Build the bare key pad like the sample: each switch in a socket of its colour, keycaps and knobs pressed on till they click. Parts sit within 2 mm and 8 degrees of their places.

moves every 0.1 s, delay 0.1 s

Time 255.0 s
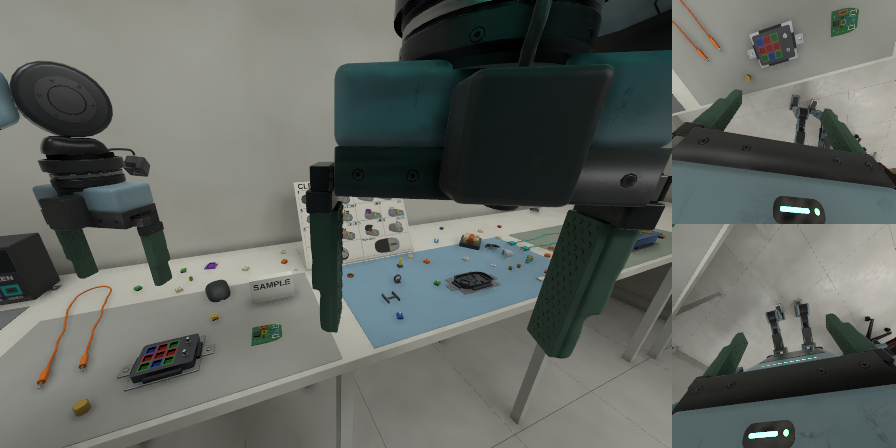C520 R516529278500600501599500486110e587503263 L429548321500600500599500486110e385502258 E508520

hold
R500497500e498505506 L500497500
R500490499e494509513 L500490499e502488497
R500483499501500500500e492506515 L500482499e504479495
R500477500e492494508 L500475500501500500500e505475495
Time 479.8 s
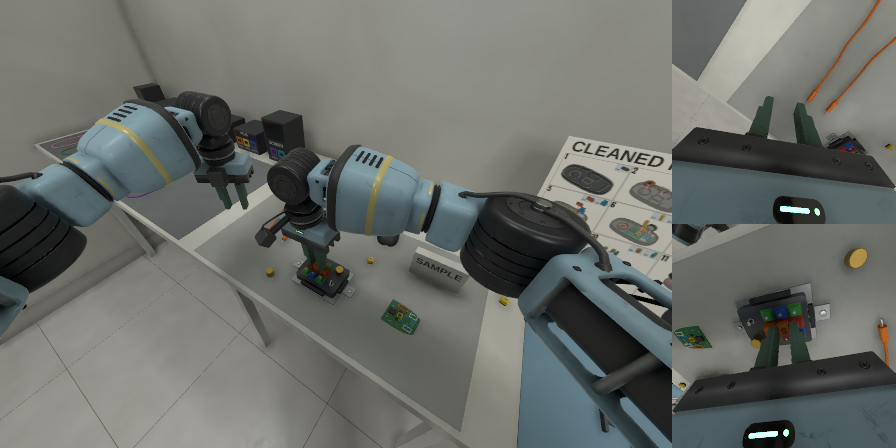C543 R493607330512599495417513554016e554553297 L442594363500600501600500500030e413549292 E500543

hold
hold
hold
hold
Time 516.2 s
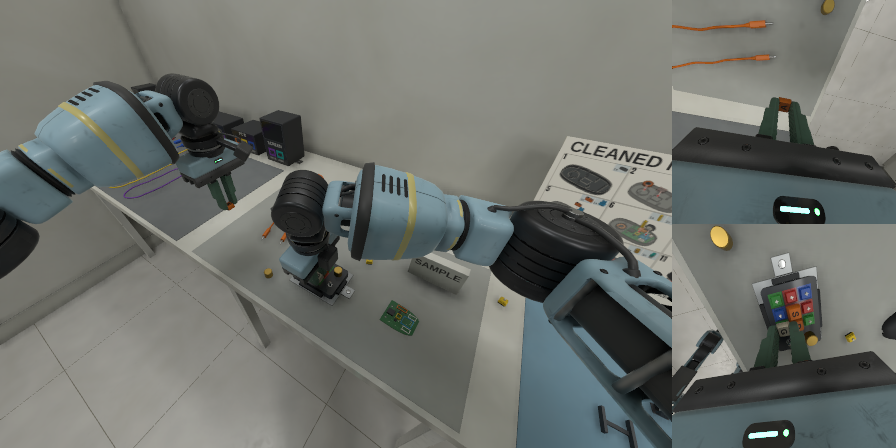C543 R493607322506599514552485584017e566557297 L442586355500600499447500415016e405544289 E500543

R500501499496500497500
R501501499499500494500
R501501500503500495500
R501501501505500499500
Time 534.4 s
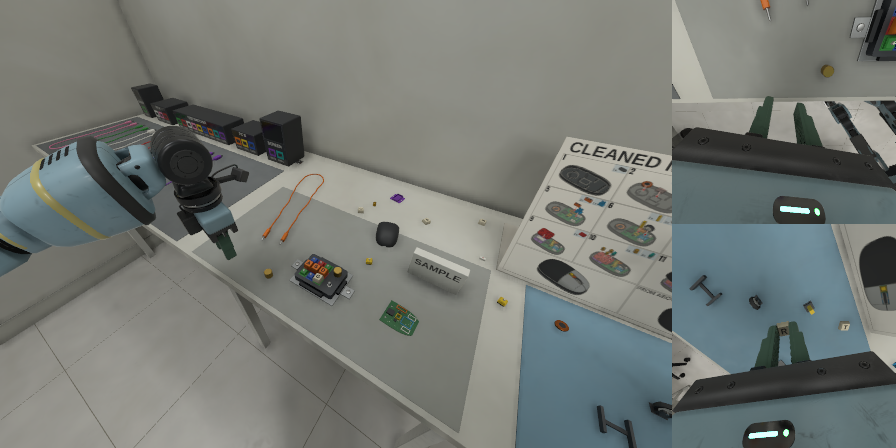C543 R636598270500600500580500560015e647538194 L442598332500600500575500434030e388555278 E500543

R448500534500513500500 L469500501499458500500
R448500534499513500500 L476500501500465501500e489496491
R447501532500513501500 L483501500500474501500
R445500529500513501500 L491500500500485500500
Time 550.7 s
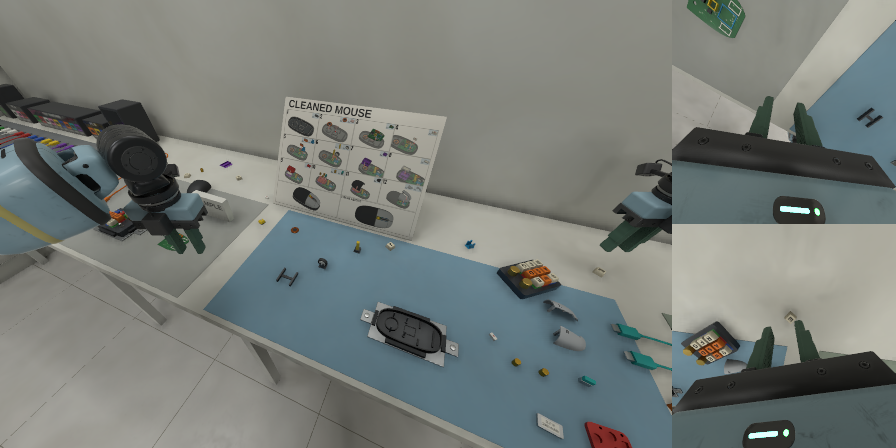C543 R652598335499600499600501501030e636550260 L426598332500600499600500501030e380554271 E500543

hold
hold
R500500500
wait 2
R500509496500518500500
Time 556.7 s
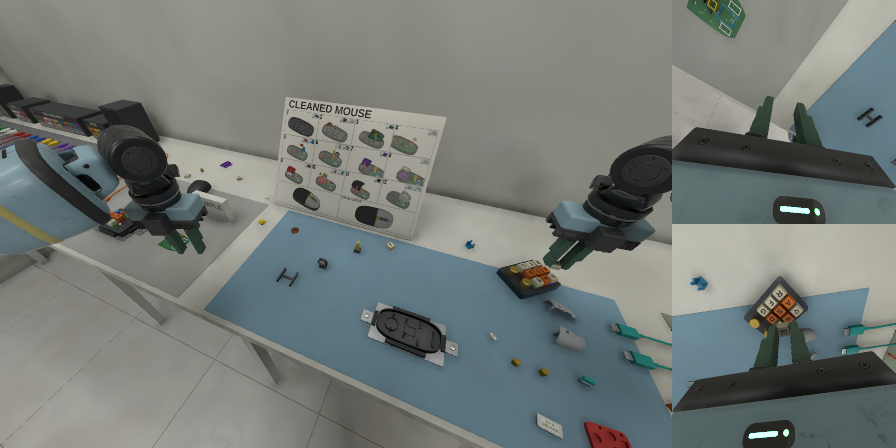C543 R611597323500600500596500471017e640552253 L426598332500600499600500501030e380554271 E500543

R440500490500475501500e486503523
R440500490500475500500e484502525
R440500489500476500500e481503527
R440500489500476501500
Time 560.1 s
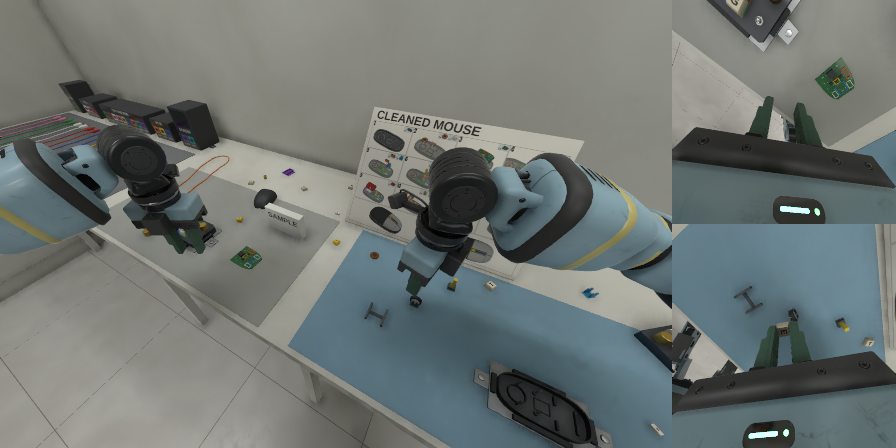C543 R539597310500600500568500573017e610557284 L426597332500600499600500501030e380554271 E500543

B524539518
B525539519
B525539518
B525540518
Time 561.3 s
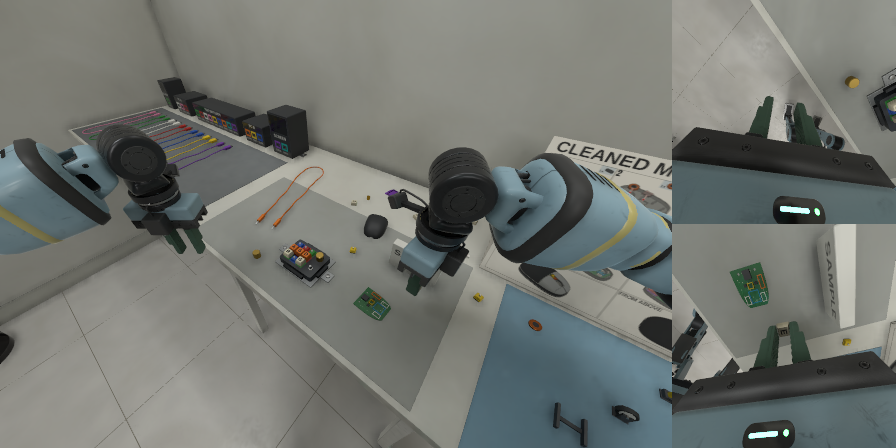C543 R539597310500600500568500573017e608557286 L426597332500600499600500501030e378554271 E500543

B520531514
B519529514
B517527513
B516525512
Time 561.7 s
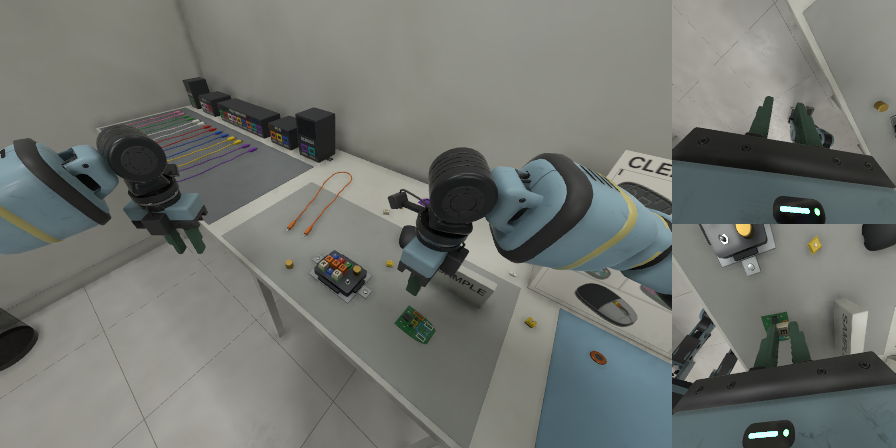C543 R539597310500600500568500573017e611557284 L426598332500600499600500501030e380554271 E500543

B514523511
B513520509
B511518508
B510515507
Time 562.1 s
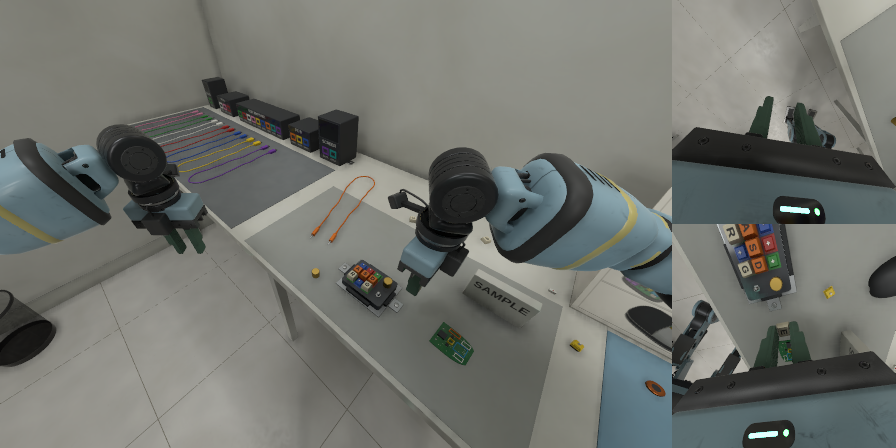C543 R539597310500600500568500573017e611557284 L426598332500600499600500501030e381554271 E500543

B508512506
B506509504
B504506503
B502503502
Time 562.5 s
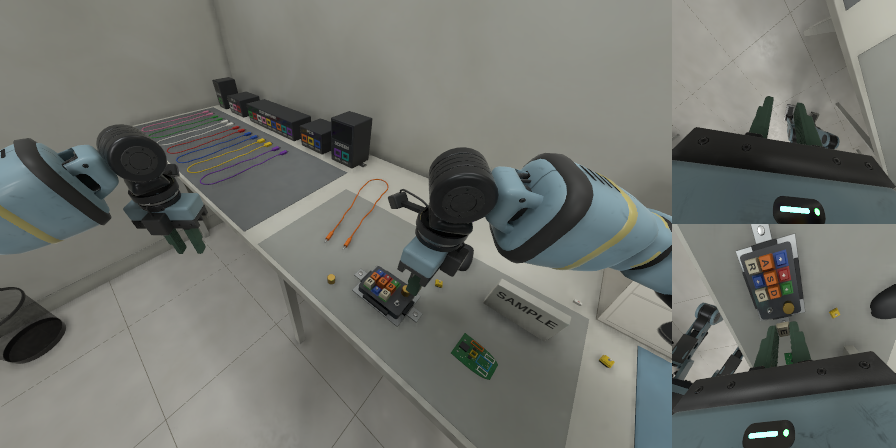C543 R539597310500600500568500573017e610557284 L426598332500600499600500501030e380554271 E500543

hold
hold
R495500511
R489501522
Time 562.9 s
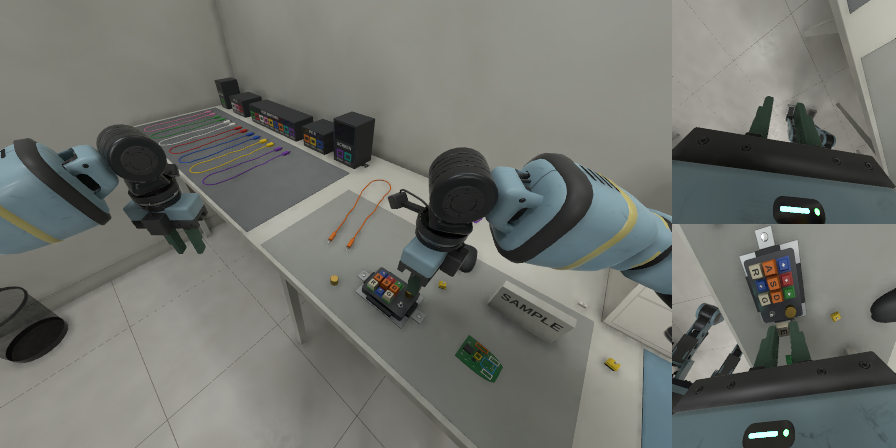C543 R539597310500600500568500573017e611557284 L426597332500600499600500501030e380554271 E500543

R488501524
R490501520
R495500511
hold
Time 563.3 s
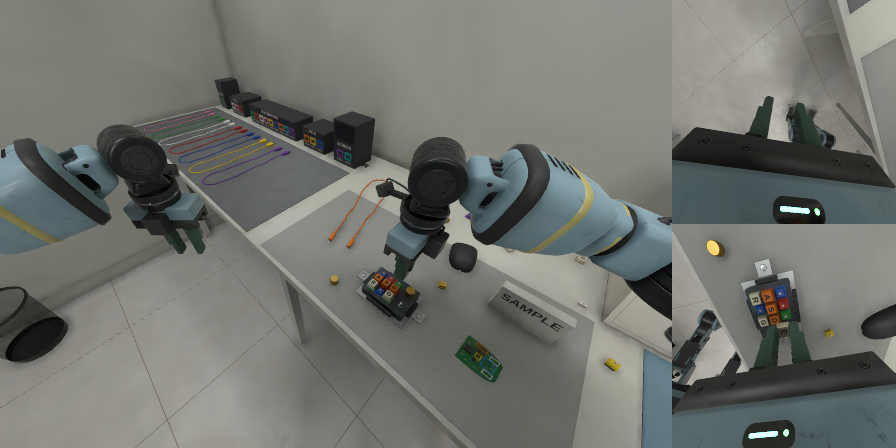C543 R534597319500600500568500573017e604557287 L426598332500600499600500501030e380554271 E500543

R500500500
hold
R500500500500501500500
hold
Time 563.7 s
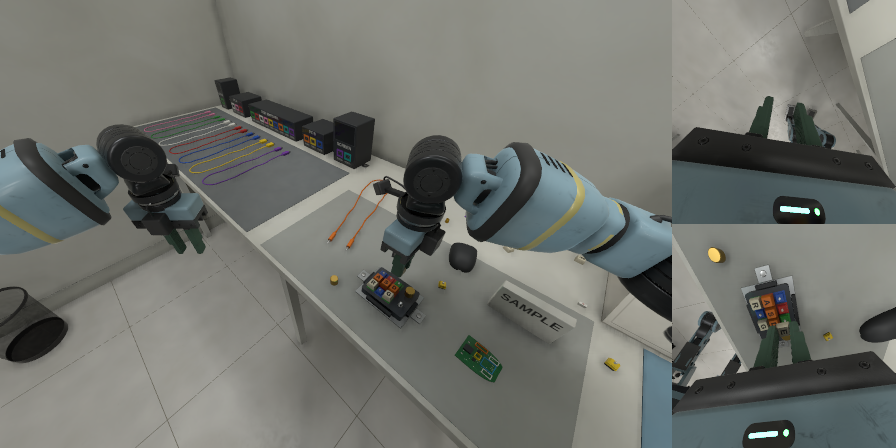C543 R534597320500600500568500573017e603557288 L426597332500600499600500501030e380554271 E500543

hold
R502507499497500503500
R503514498494500506500
R504517498493500507500
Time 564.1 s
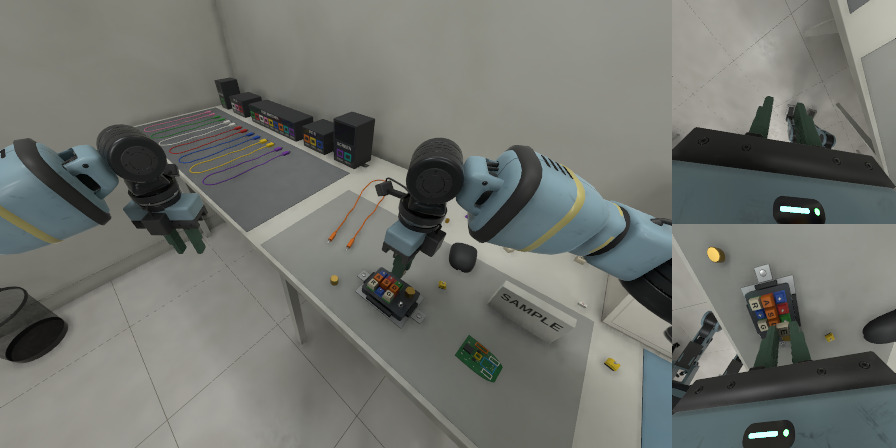C543 R535599320497600497568504573017e604558287 L426597332500600499600500501030e380554271 E500543

R502515499493500507500
R501512499
R500508499
R500503500500500500500
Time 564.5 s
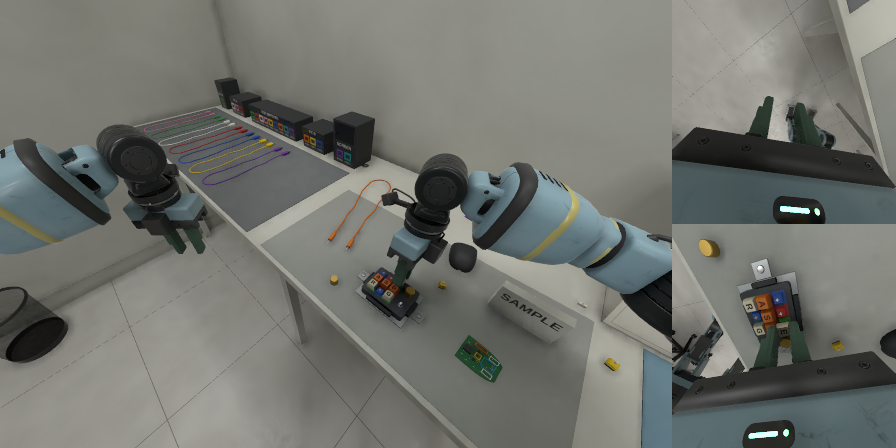C543 R535605319489599489568515572017e606563285 L426597332500600499600500501030e380554271 E500543

R500501500
hold
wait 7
R500500500500500501500
hold
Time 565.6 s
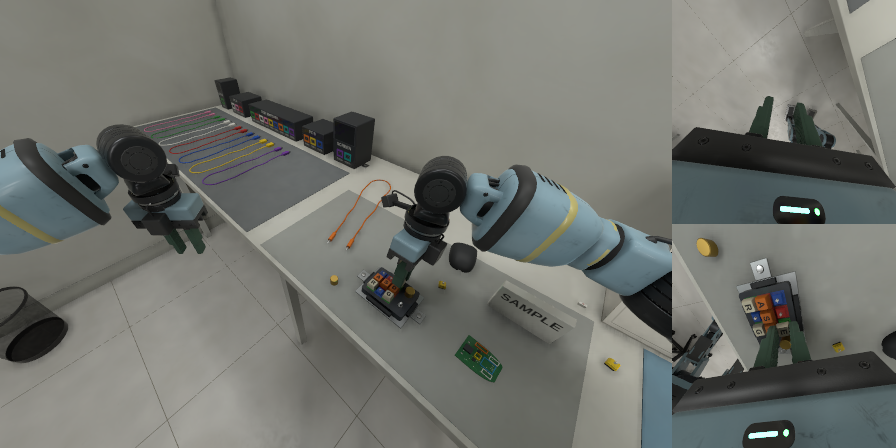C543 R535606319489599489568515572017e607563285 L426597332500600499600500501030e380554271 E500543

R500502500
R500504500
hold
hold
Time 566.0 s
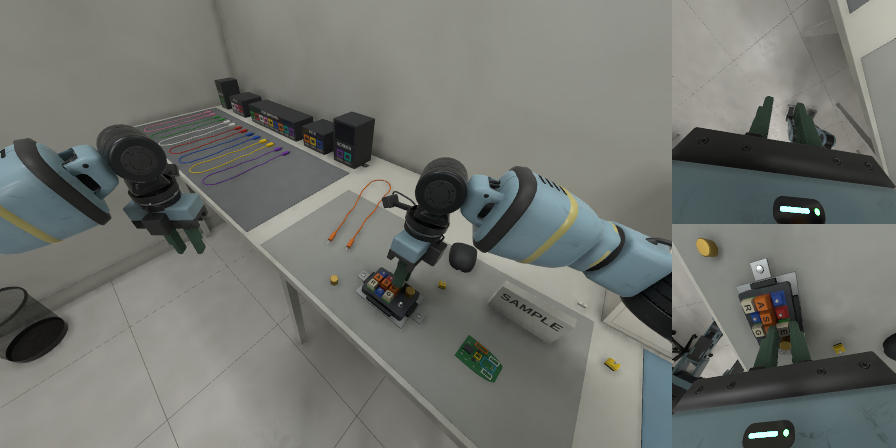C543 R535606319489599489568516572017e607564285 L426597332500600499600500501030e380554271 E500543

hold
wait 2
R500500500500500500504
hold
hold
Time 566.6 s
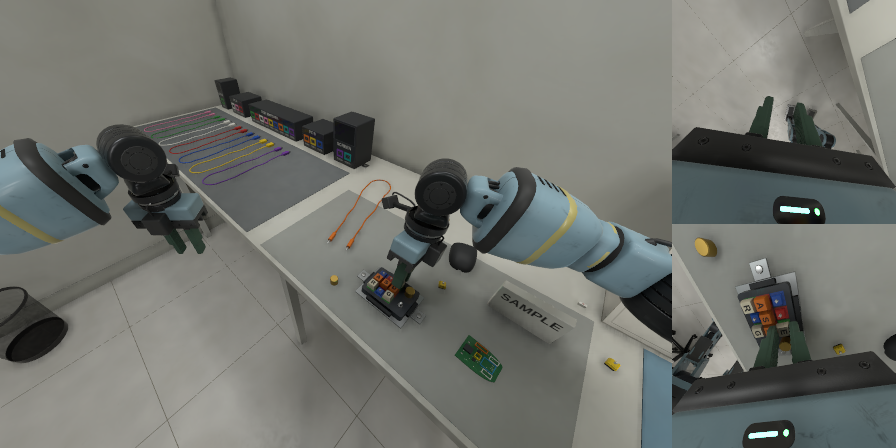C543 R535607319489599489568516572021e607564284 L426597332500600499600500501030e380554271 E500543

hold
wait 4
R500496500503500497500
R500493499506500494500
R499494499507500492500
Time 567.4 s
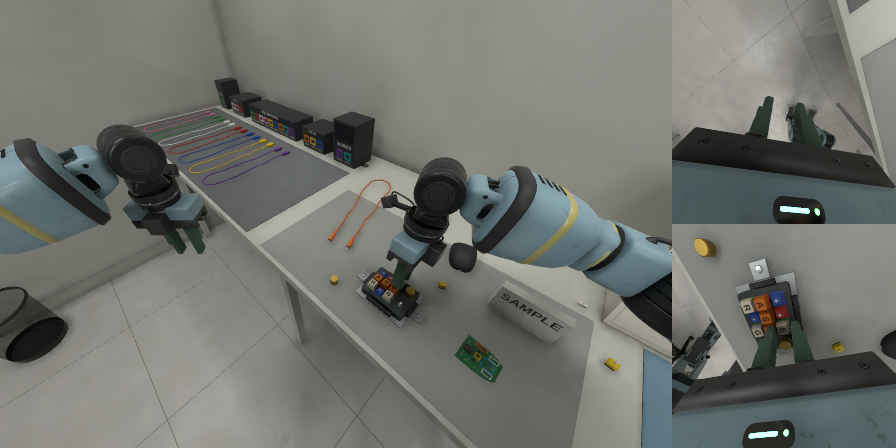C543 R535606319491599492568512572021e607563285 L426597332500600499600500501030e380554271 E500543

R499498499507500493500
R500500500504500496500
hold
hold
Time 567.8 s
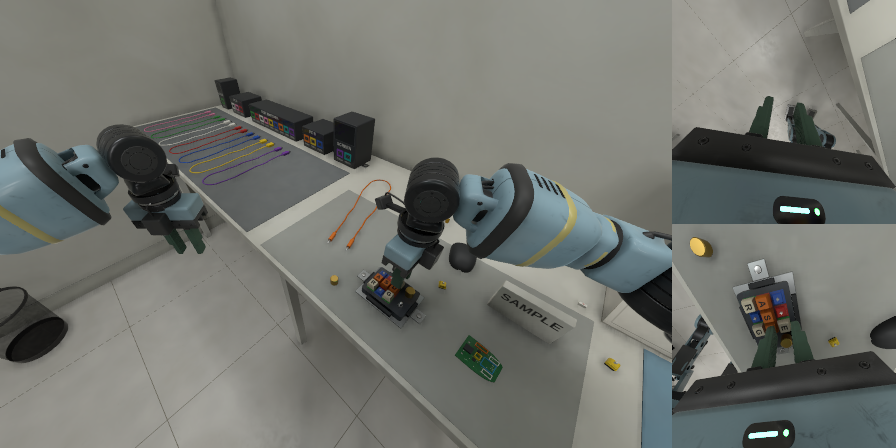C543 R535605319500600500568500573021e605561286 L426597332500600499600500501030e380554271 E500543

R500500500500500500479
hold
hold
hold
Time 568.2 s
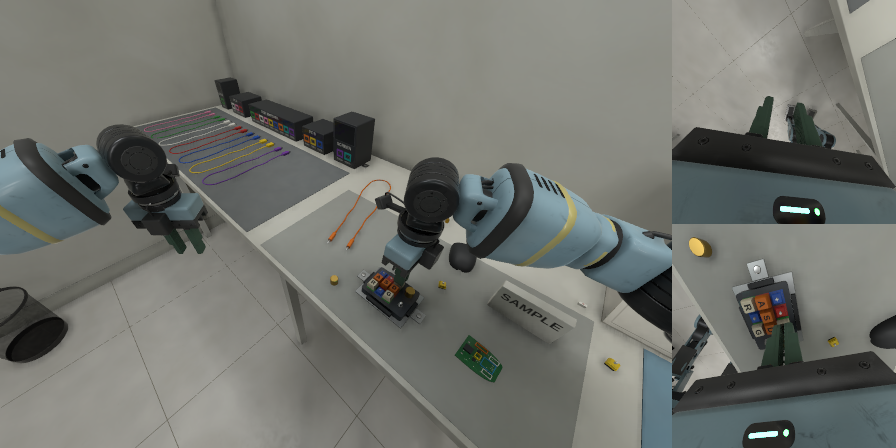C543 R535605319500600500568500573000e605561286 L426597332500600499600500501030e380554271 E500543

hold
R500504500
R500508500
R500510500e501501499
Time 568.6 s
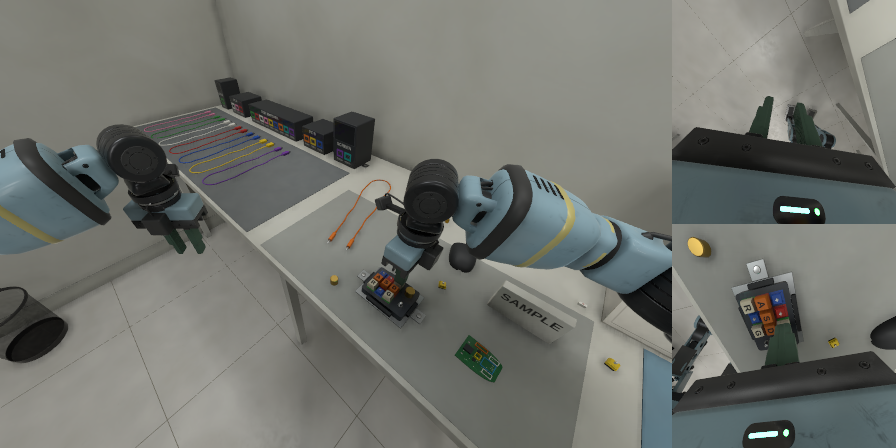C543 R535606319500600500568500573000e605561286 L426597332500600499600500501030e380554271 E500543

R500510500
R500513500
R500515500
hold
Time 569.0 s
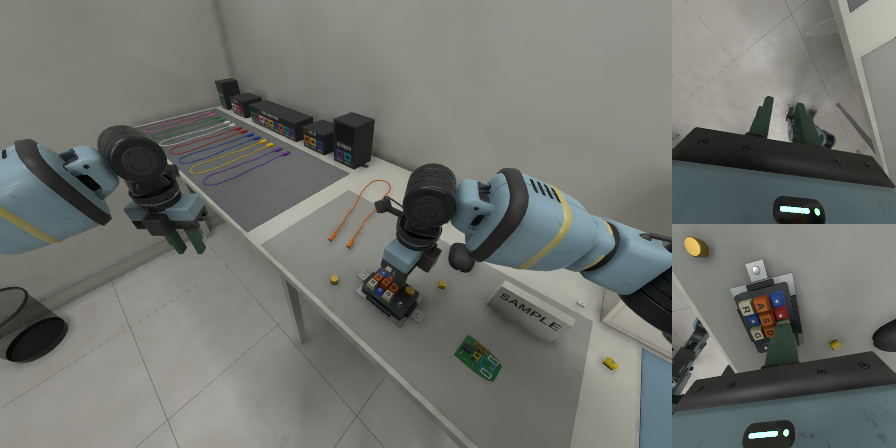C543 R535607319499600501568500573000e605561287 L426598332500600499600500501030e380554272 E500543

hold
hold
R505502501 L514500501
R512489504499501499530 L529500500
R525477511500507500500 L543500499
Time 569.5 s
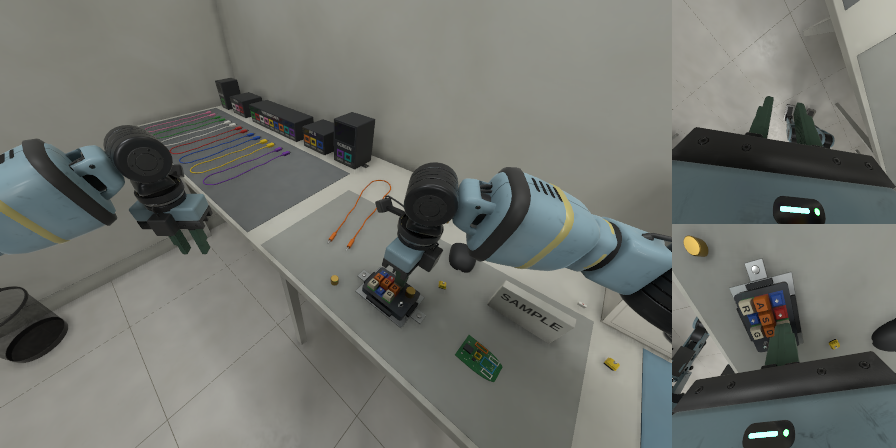C543 R537606319500600500569500573000e606561286 L431598332500600499600500501030e382554272 E500543

R536472517500513500500 L551499498
R548483521500516500500 L557499497
R555494525500516500500 L561500498e537500525
R559500527500516500500e523493483 L564500498e541498525
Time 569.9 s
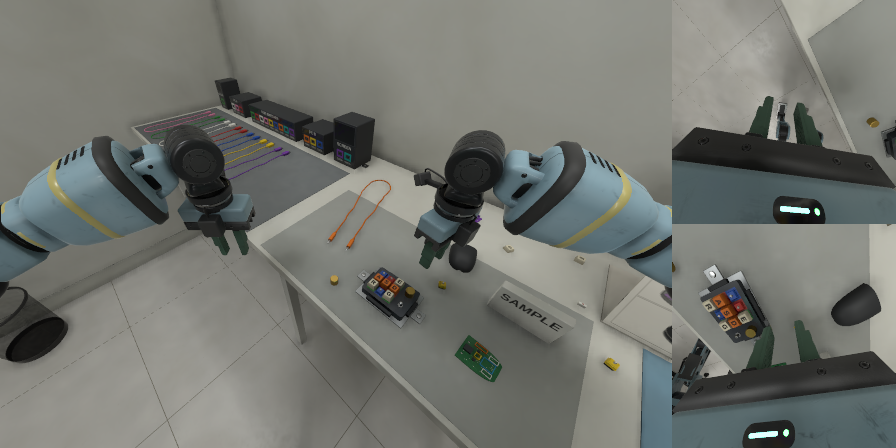C543 R554598327500600500581500558030e613557282 L453597331500600499600500501030e393556281 E500543

R558500526500516500500 L563500497e544499522
R557500526501516500500 L562500497
R557500526501516500500 L560500498
R558501526500516499500 L555500498
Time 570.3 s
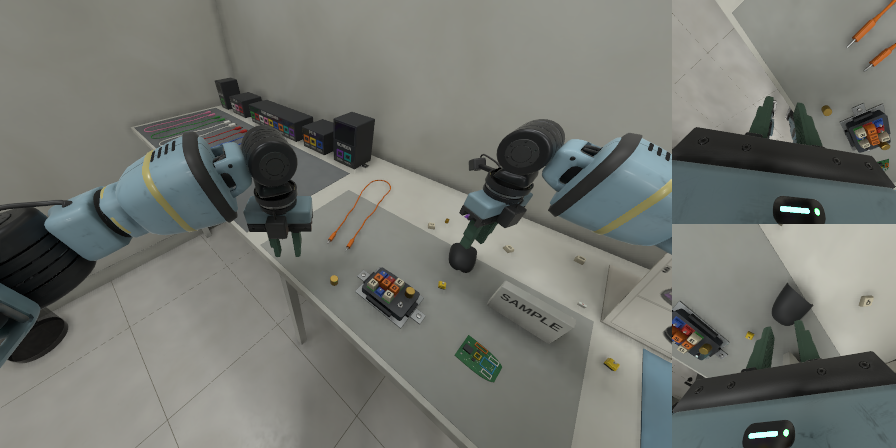C543 R576598337499600500592501540030e622554276 L477597330500600499600500501030e412556291 E500543

R557501525500516499500 L547500498501500500500
R550500523500516500500 L536500499
R543500520501515500500 L526500499
R532500515501513499500 L513500500
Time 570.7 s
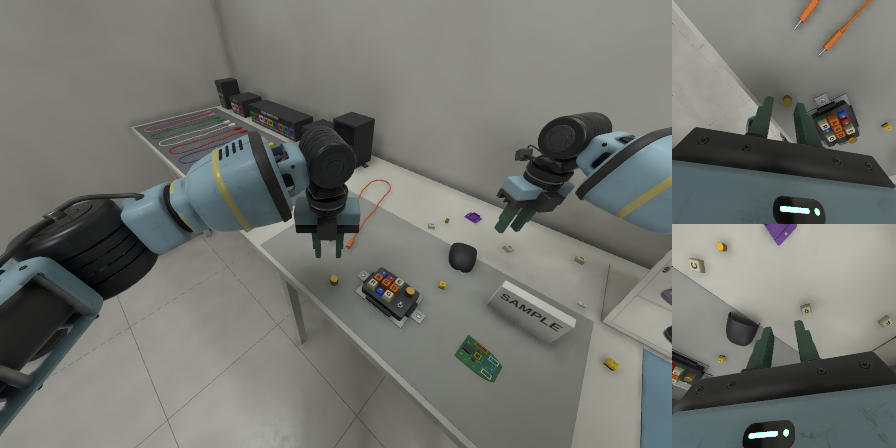C543 R603598349499600499599501513030e623553275 L500597329500600499600500501030e430556296 E500543

R523500511500510499500
R511499507500505499500
R503500503
hold
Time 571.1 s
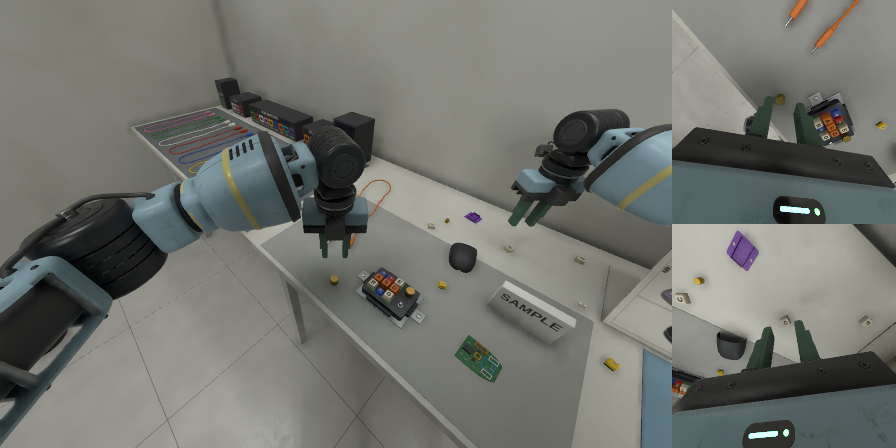C543 R611598353500600500600500501030e621552277 L502597329500600500600500501030e434555296 E500543

hold
hold
R499514494500494500500e507503493 L500513494e496504499
R499528488500488500500 L500526488
R499534488500485500500 L499531488
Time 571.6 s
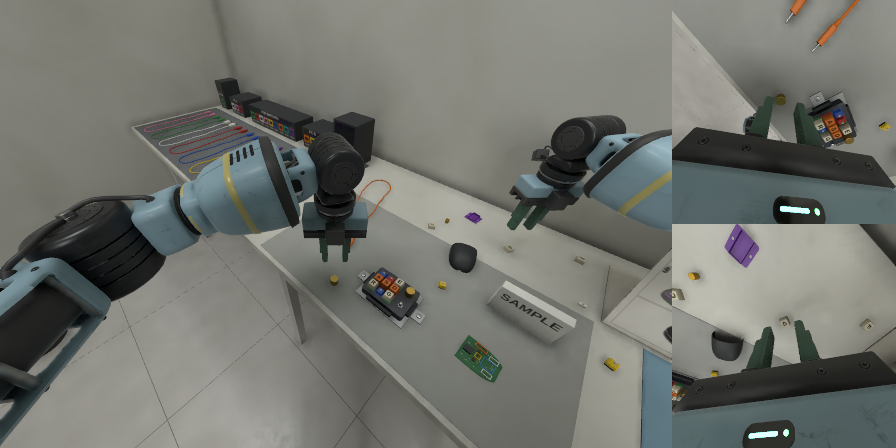C543 R611602351500600500600500507030e622553276 L502601327500600500600500501030e433556296 E500543

R499531492500486500500 L499529492
R500526496500491500500 L499526496
R500520498 L500520498
R500512499 L501511499
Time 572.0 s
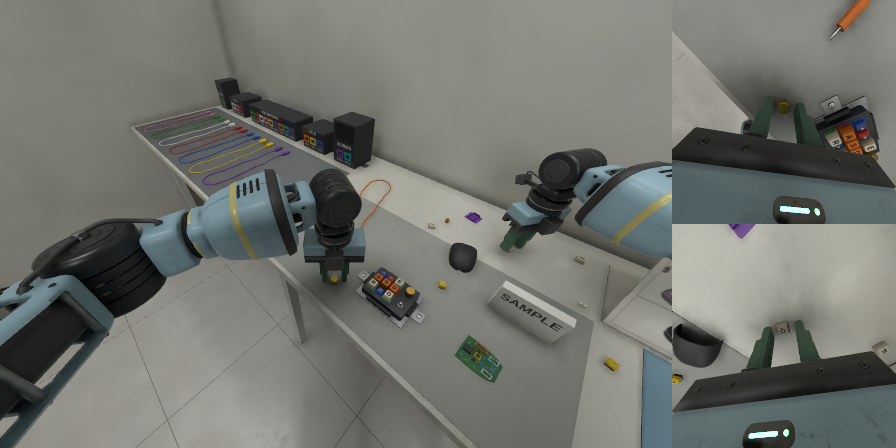C543 R611615348500600500597500524030e624558272 L502613324500600500600500502030e431563294 E500543

hold
L500501500
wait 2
R499498500500500501497 L500503500
R499494500 L500504500
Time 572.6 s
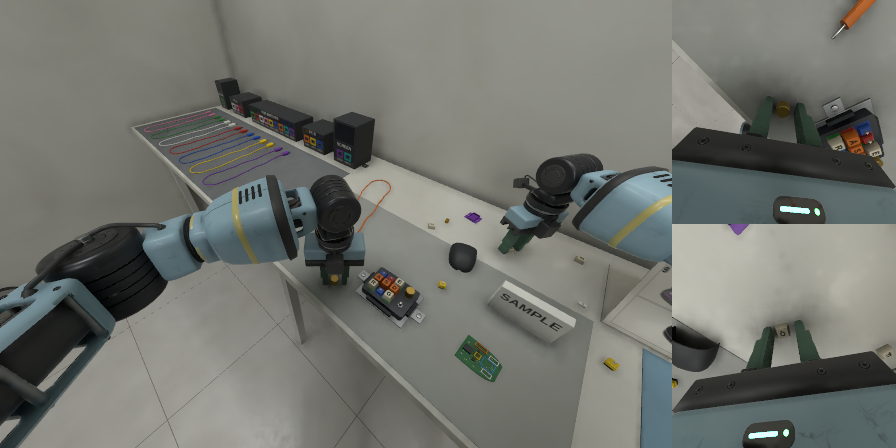C543 R611616349501600500597499524030e624559272 L502615324500600500600500501030e431565294 E500543

R499494501500500500497
hold
L500505500
R500500500500500500497
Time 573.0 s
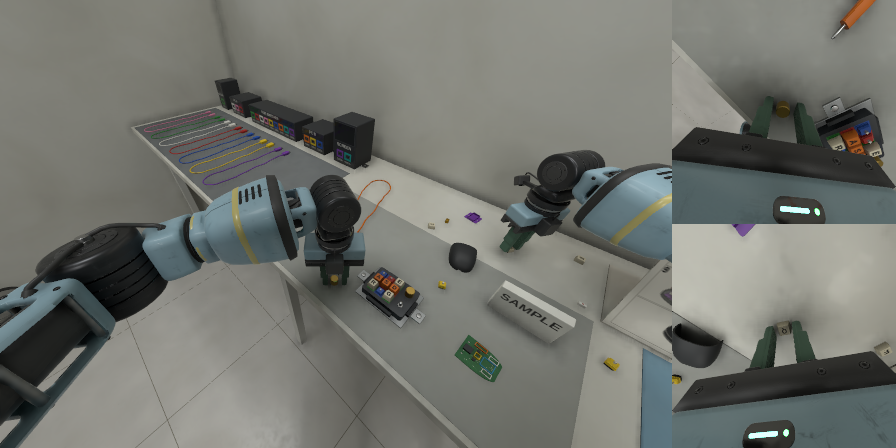C543 R611614349500600500597500524024e624559272 L502615324500600500600500501030e431565294 E500543

hold
R501500501500500500497
hold
R500501501500500501497
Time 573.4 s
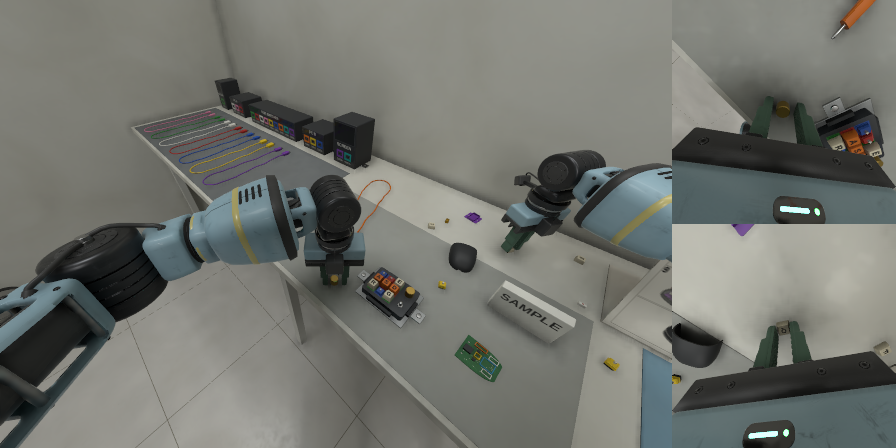C543 R611614349500600500597500524018e624559272 L502615324500600500600500501030e431565294 E500543

hold
R500501500500500500497
hold
hold
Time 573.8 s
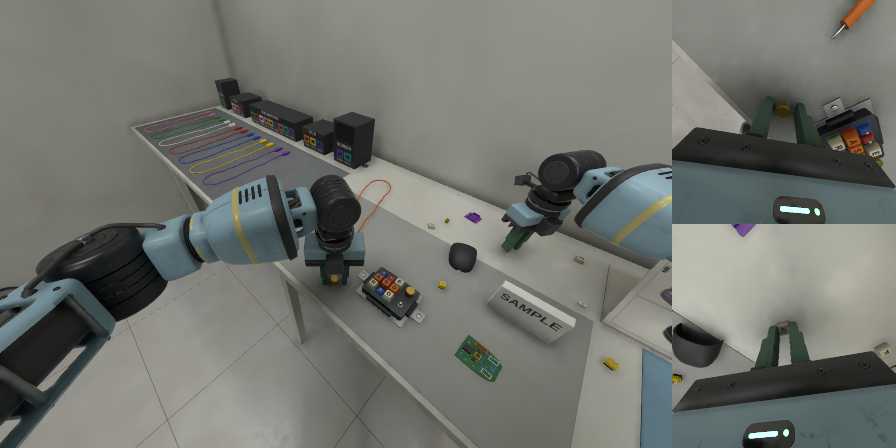C543 R611614349500600500597500524015e624559272 L502615324500600500600500501030e431565294 E500543

hold
hold
R500501501
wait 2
R500501501500500500505 L500501501500500500497
L500497501
L500497501500500500497
L500498500
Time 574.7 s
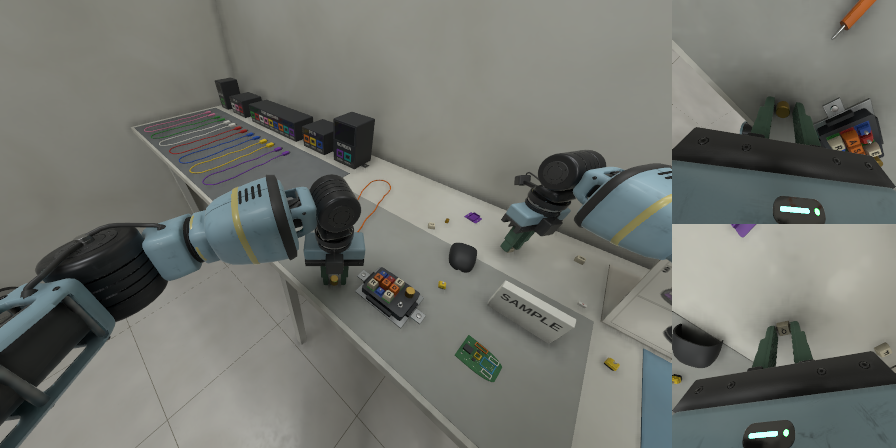C543 R611614349500600500597500524020e624559272 L502614324500600500600500502027e431565294 E500543

R500501500 L500499500500500500497
hold
L500500500500500500497
R500500500500500500497
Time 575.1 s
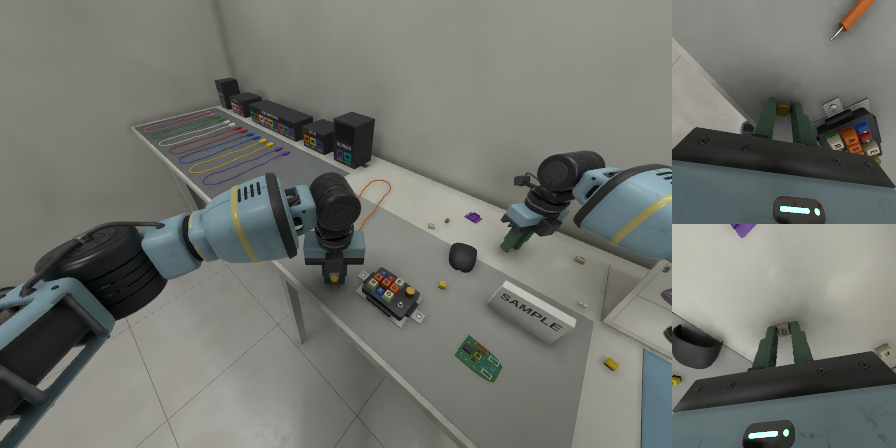C543 R611614349500600500597500524020e624559272 L502614325500600500600500502022e431564294 E500543

L500500500500500500497
hold
R500501500500500500497
hold
hold
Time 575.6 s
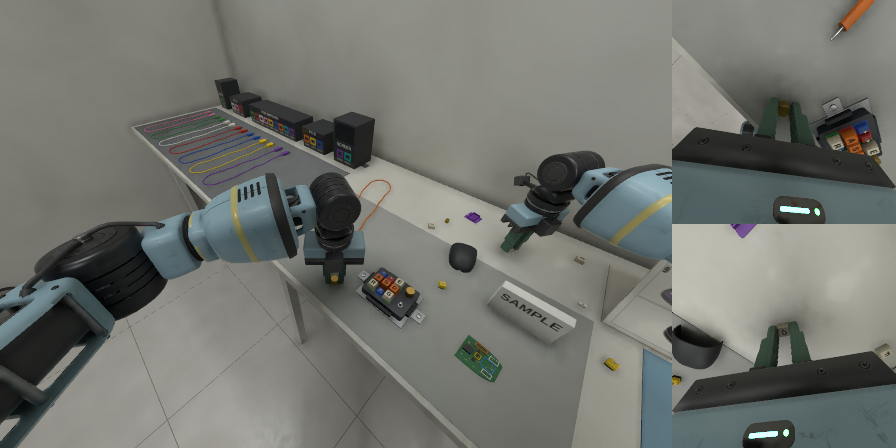C543 R611615349500600500597500524016e624559272 L502614325500600500600500502018e431564294 E500543

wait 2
R497488499 L498489501
R493474498500498500500 L495477503500498500500e496485503
R484464496500485500500 L488468508500484500500
R474464492500470500500e501483503 L480467512499468500500
R460474489500463500500 L469475519500461500500
